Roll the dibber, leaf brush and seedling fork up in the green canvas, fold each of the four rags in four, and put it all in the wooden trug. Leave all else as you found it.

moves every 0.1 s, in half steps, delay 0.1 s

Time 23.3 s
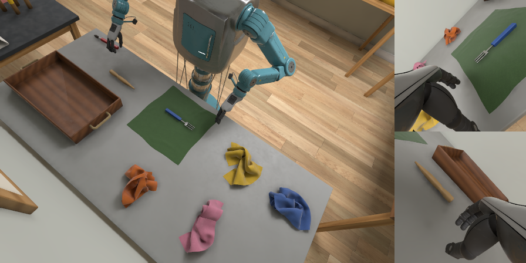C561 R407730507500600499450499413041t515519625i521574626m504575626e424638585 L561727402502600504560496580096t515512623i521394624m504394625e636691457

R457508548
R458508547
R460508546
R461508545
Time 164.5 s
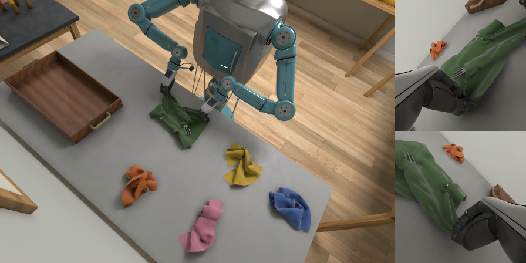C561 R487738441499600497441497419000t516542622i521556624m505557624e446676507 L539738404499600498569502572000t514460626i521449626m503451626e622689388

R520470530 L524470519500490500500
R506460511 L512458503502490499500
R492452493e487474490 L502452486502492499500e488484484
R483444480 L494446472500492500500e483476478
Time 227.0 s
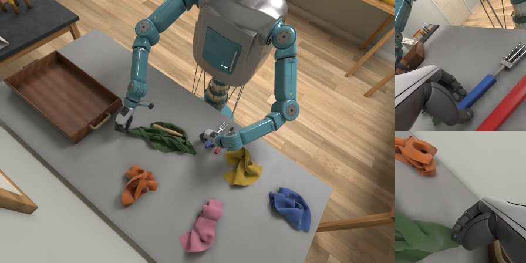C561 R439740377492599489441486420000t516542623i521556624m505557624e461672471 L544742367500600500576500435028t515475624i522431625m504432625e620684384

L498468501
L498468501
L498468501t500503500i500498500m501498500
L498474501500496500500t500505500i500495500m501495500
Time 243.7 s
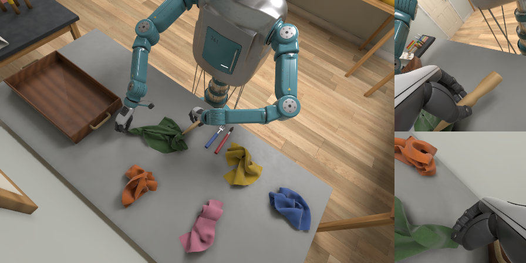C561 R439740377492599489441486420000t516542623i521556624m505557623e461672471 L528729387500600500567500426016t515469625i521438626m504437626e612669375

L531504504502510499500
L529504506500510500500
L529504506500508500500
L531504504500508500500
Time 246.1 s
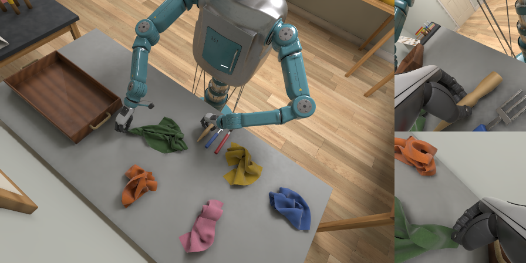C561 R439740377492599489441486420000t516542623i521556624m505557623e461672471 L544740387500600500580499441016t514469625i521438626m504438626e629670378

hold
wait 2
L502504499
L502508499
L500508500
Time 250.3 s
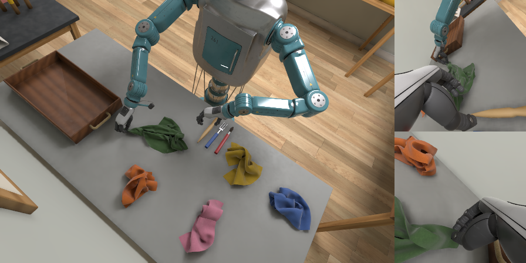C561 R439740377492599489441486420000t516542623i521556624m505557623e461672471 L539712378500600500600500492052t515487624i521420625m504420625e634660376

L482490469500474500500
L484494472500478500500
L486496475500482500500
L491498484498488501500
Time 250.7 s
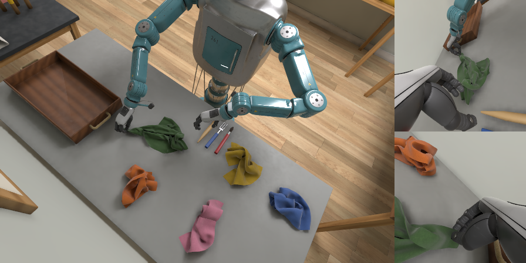C561 R439740377492599489441486420000t516542623i521556624m505557623e461672471 L535710371500600500599500510052t515487624i521420625m504420625e631659375

hold
hold
hold
L487506492500492500500
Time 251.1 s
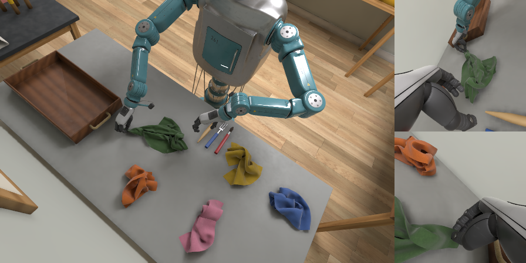C561 R439740377492599489441486420000t516542623i521556624m505557623e461672471 L534709369499600500599501516052t515487624i521420625m504420625e630659375

L472512483500484503500
L462516476498476504500
L457518472498472504500
L452520469498470504500
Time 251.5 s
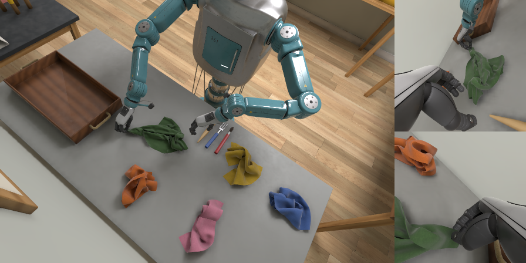C561 R439740377492599489441486420000t516542623i521556624m505557623e461672471 L529711366498600499597502526052t515487624i521420625m504420625e626662374

L448522467496468505500
L446522465496466505500
L446522465496466505500
L450522467496468505500
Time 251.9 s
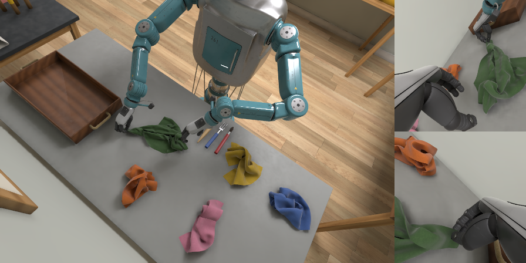C561 R439740377492599489441486420000t516542623i521556624m505557623e461672471 L519716359495600497588505547052t515487624i521420625m504420625e615667374

L453520470496470505500
L460516473496474505500e450512507
L467514480497478502500
L480508487497486502500
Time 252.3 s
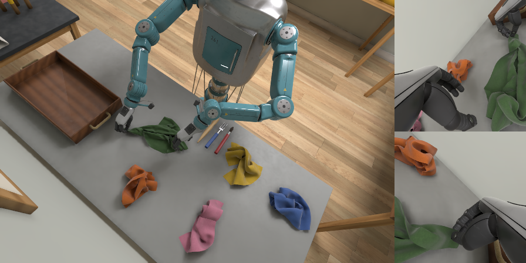C561 R439740377492599489441486420000t516542623i521556624m505557623e461672471 L509720353493600494576509564052t515487624i521420625m504420625e604671376

hold
hold
hold
hold
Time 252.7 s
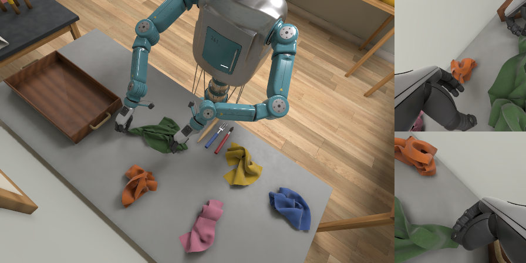C561 R439739377492599489441486420000t516542623i521556624m505557623e461672471 L506721351493599493572510569052t515487624i521420625m504420625e601672377

R504484502497500502500 L504498502500506503500
R508466504495500504500 L507494502496510505500
R512454506494500505500 L510492503496514508500
R514450505492500506500 L510494503496514508500
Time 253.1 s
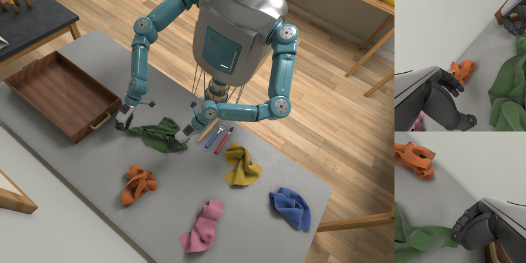C561 R440735377491599486442483420000t516542623i521556624m505557623e459672473 L507720351490599491575513565052t515487624i521420625m504420625e603672376

R514448505490500507500 L510494503496516508500
R515444506490500507500 L510492503494516509500
R516440508490500507500 L511492504493518510500
R517436510490500507500e479478518 L512492506493520510500
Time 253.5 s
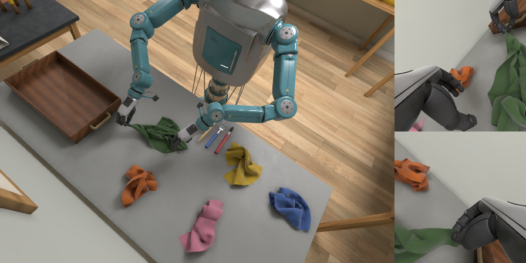C561 R443724378485597480443475422000t516542623i521556624m505557623e454670478 L509719352483598489580520556052t515487624i521420625m504420625e609672376

R519432508490500507500 L512492506494520512500
R519430508489500508500 L512492506494520512500
R520428510489500508500 L512494506494522512500
R521424512489500508500 L510494507494524512500
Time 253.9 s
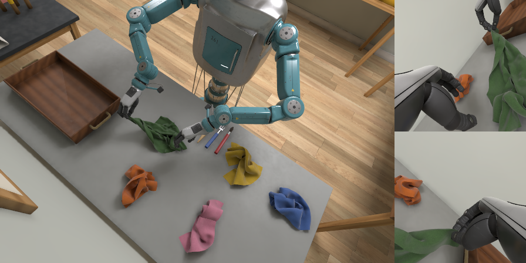C561 R447709380480594472444465424000t516542623i521556624m505557623e450666482 L511717353473595488586530542052t515487624i521420625m504420625e616671376

R521420512487500510500e486474511 L509494508495522514500
R521422512487500510500 L509492508496520515500
R521422512488500511500 L510494510498520514500
R522420513489500508500 L508496511498520514500
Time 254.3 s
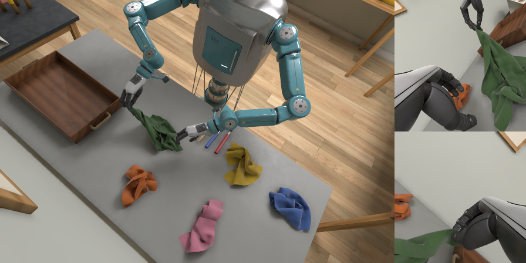C561 R451692382474589463447455428000t516542623i521556624m505557623e447661485 L512715355462592489588540527052t515487624i521420625m504420625e622669376

R522418513489500508500 L507496510500518513500
R521420514489500508500e491470502 L506496511501518514500
R522420513489500508500e493466498 L504494512501518514500
R522422513489500508500 L506496511499518516500
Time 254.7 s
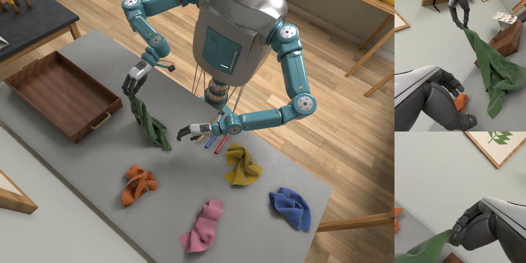C561 R455675385468584456450446432000t516542623i521556624m505557623e445657486 L513714358452587495586549515052t515487624i521420625m504420625e625664375

R522422513489500508500 L506496508498516514500
R521424514489500508500 L504496509500516513500
R521428514489500508500 L502498513501518512500
R521430514489500508500e498470497 L501498514501518512500
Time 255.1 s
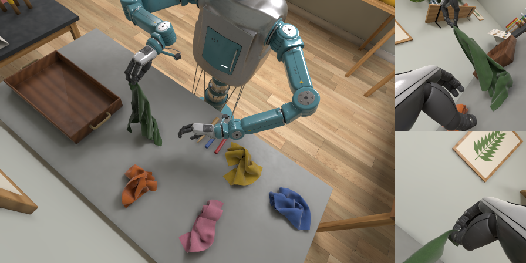C561 R460659388463578449454437437000t516542623i521556624m505557623e444651485 L514713360442582500582557504052t515487624i521420625m504420625e622652371

R520432513489500508500e501468492 L500500513500516510500
R520434513490500507500e499470496 L500498513498514511500
R517440512490500507500e502474493 L500498513498514511500
R517442512492500506500 L501500512500512510500
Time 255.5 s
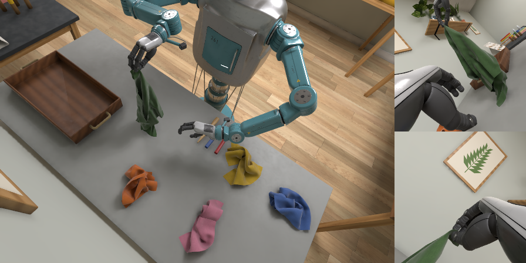C561 R464645390459572443458430442000t516542623i521556624m505557623e444645484 L514712363436577506577564495052t515487624i521420625m504420625e618650371

R516448511492500506500 L498500511500512510500
R516450511492500506500 L497500510500512507500
R513456510494500505500 L499502508500510507500
R512462509494500505500 L499500508500508507500
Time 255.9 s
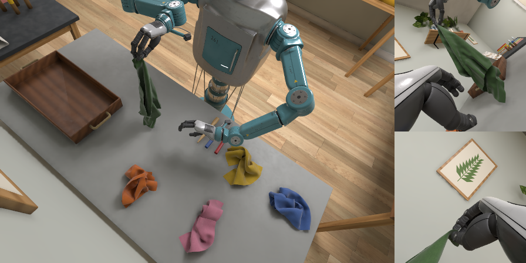C561 R467634393456566439461425446000t516542623i521556624m505557623e445641483 L513712365432573512572569488052t515487624i521420625m504420625e616650370

R506476505
hold
hold
R500500500
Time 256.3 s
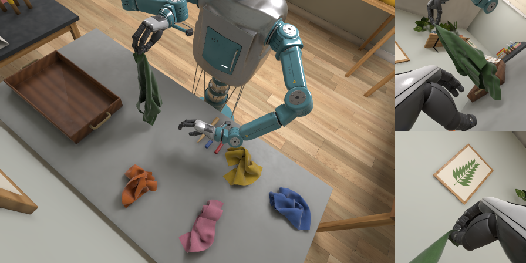C561 R468630393455564438462423448000t516542623i521556624m505557623e445639483 L513712366431571514570571487052t515487624i521420625m504420625e615651370

hold
hold
hold
hold
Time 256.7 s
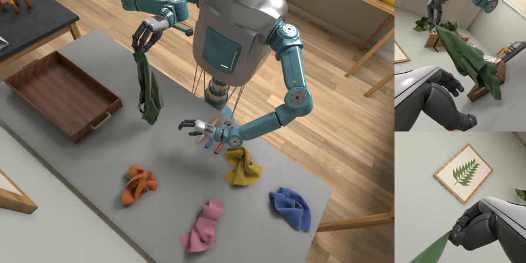C561 R468630393455564438462423448000t516542623i521556624m505557623e445639482 L513712366431571514570571487052t515487624i521420625m504420625e615651370

hold
hold
hold
hold
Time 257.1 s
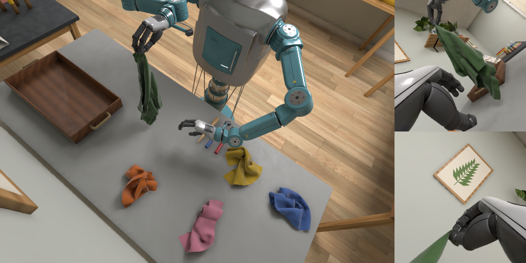C561 R468630393455564438462423448000t516542623i521556624m505557623e445639482 L513712366431571514570571487052t515487624i521420625m504420625e615651370

hold
hold
hold
hold
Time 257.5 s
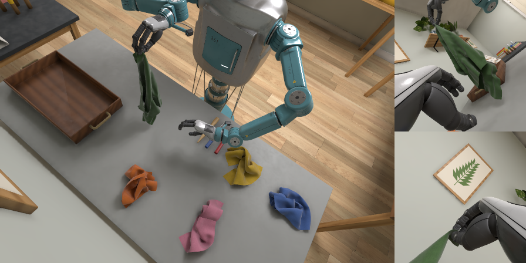C561 R468630393455564438462423448000t516542623i521556624m505557623e445639482 L513712366431571514570571487052t515487624i521420625m504420625e615651370

hold
hold
hold
hold
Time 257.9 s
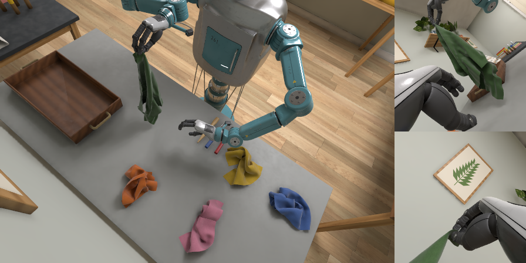C561 R468630393455564438462423448000t516542623i521556624m505557623e445639482 L513712366431571514570571487052t515487624i521420625m504420625e615651370

hold
hold
hold
hold
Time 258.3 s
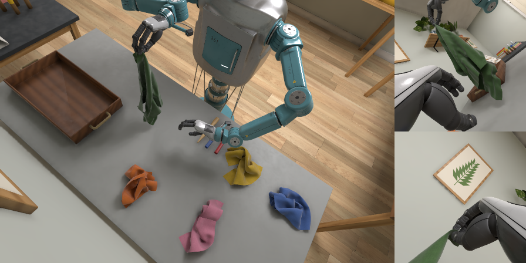C561 R468630393455564438462423448000t516542623i521556624m505557623e445639482 L513712366431571514570571487052t515487624i521420625m504420625e615651370

hold
hold
hold
hold
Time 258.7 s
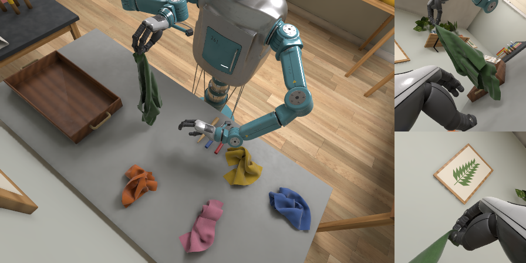C561 R468630393455564438462423448000t516542623i521556624m505557623e445639482 L513712366431571514570571487052t515487624i521420625m504420625e615651370

hold
hold
hold
hold
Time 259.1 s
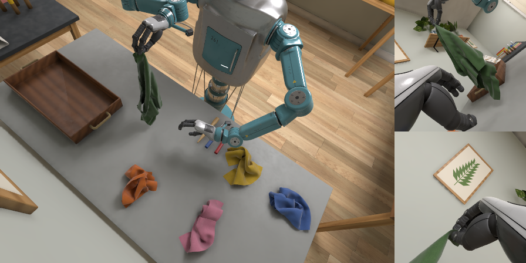C561 R468630393455564438462423448000t516542623i521556624m505557623e445639482 L513712366431571514570571487052t515487624i521420625m504420625e615651370

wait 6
Lt500499500
R500500500500496500500 L500498500506498501500t500498500i500501500
R500500500500492500500 L498496501513494500500t500493500i500504500m501502500
R498498501500488500500 L498496501519492498500t500499500i500501500m501500500
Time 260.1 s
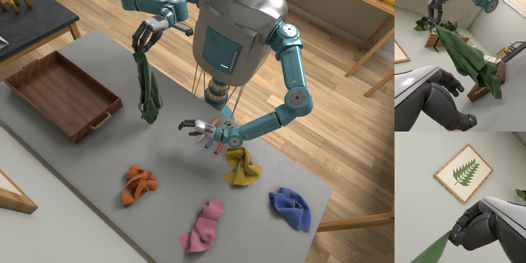C561 R468630393456564437463423448000t516542623i521556624m505557623e445639483 L513712366431571515570571488051t515486624i521420625m504420625e615651370

R497498502500486500500e489498526 L497496502520490497500t500494500i500504500m500502500
R496498501500484500500 L498496504522490499500t500501500i500501500m500502500
R498498501500482500500 L498494504523490498500t500497500i500502500m500501500
R498498501500480500500 L498494501526488498500t500502500i500499500m500502500
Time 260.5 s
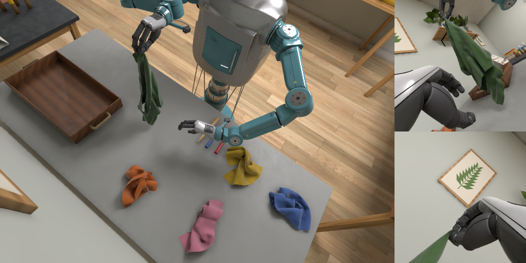C561 R467629393462564434468423444000t516542623i521556624m505557623e443639488 L513711367430569520571571503044t515482625i521424625m504422625e616652371

R498498501500480500500 L498494501528486497500t500501500m500501500
R498500501500480500500 L500494503529486498500
R498498501500478500500 L498492504529486498500
R497496502499476498500 L498494504530486497500
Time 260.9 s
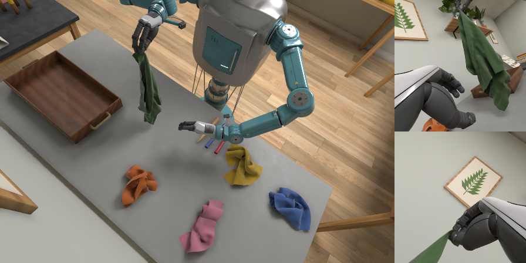C561 R468629393471564429476423440000t516542623i521556624m505557623e440641494 L512709367429565527571567523045t515483625i521423625m504423625e618653371

R496498501499476498500 L497494502532486496500
R496500501500478500500 L497492502533484498500
R497498500500478500500 L498492504533484498500e510506503
R498496501500476500500 L499494506532484499500i500501500e510504503
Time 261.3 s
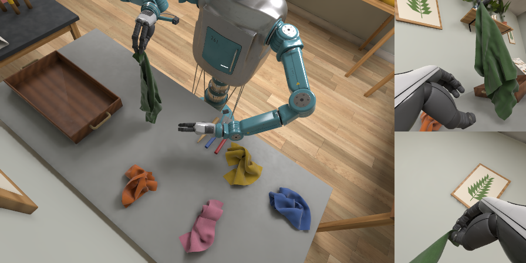C561 R467629393483564425486423437000t516542623i521556624m505557623e438642501 L512708368427560534568558545045t515483625i521423625m504423625e621655372

R496498501500476500500 L498494504532484499500
R496498501500476500500 L498494504532484496500
R497498500502476499500 L498494504532486496500
R497498500502476499500 L498494504530486497500
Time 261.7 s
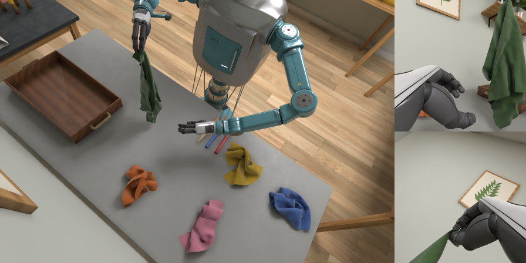C561 R467628393496564424497423436000t516542622i521556624m505557623e438641507 L511706369424552538563544565045t515483625i521423625m504423625e623656372

R497498500500478500500 L497494502530486497500
R497498500500480500500e499478516 L498494504529486498500
R498498501500480500500 L498494504527486500500
R500500500500480500500 L500494503526488498500
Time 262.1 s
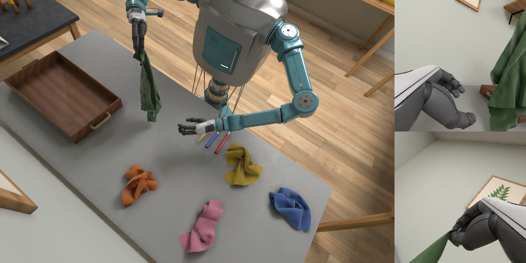C561 R467628393509565424508424436000t516542622i521556624m505557623e437637510 L510705370421545541556527578045t515483625i521424625m504423625e625657373

R497498500500482500500 L498496504525488496500
R497498500502484499500e501482502 L498496504523488498500
R497498500499486498500e502488499 L498496504522490499500
R499498498500486500500 L500496503519492498500
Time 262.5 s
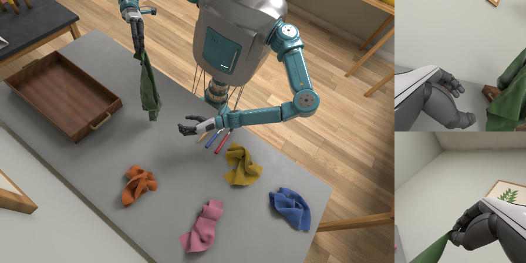C561 R467627394518565426516424437000t516542622i521556624m505557623e438632512 L510703371418539542549511587045t515483625i521424625m504423625e624655372

R499498498500488500500 L498494501516492498500
hold
R500500500 L498500501503498500500
hold
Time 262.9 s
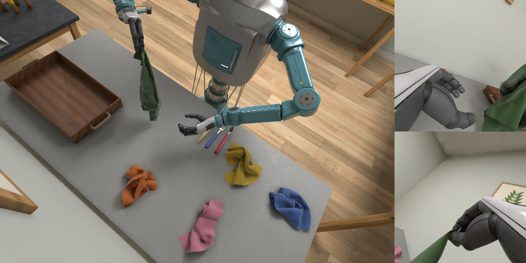C561 R467627393524565428520424439000t516542622i521556624m505557623e437635510 L510702371416535541544500590045t515483625i521424625m504423625e624653372

hold
hold
hold
hold
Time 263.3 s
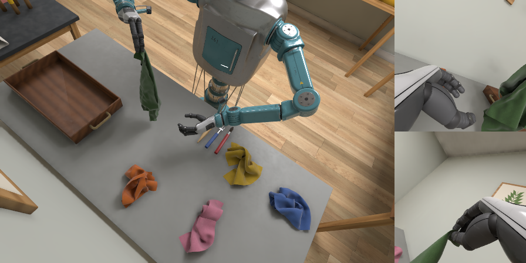C561 R467627393524565428520424439000t516542622i521556624m505557623e437635510 L510702372416534541544501590045t515483625i521424625m504423625e624654372

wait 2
L497498500t500499500
L488494504502492503500i500501500m500501500
L477488510502486506500t500495499i500503500
L467482512502480509500t500498500i500502500m500502500
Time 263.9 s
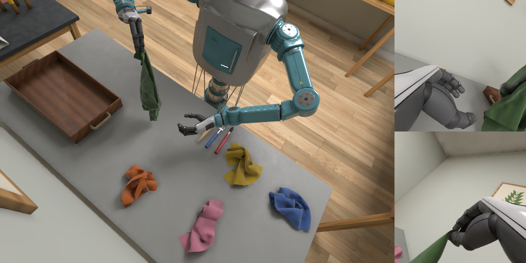C561 R467627393524565428520424439000t516542622i521556624m505557623e437635510 L509702372415533540542500591044t515483625i521424625m504423625e623654372

L461480514503474510500t500498500m500501500
L456478518503472510500t500494500i500504500m500502500
L454478519503470510500t500501500i500501500m500500501
L453478518503470510500t500495499i500503499m500502500
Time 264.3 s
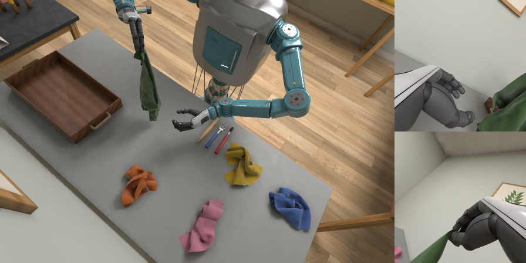C561 R467627393524565428520424439000t516542622i521556624m505557623e437635510 L501698374407527525527501596038t515479624i521426625m504425625e613655371

L458480517503472510500t500501500i500499500m500502500e430518507
L464482515503476510500i500500501
R500500500500498500500 L470486513502482509500i500499501
L482492506501488504500
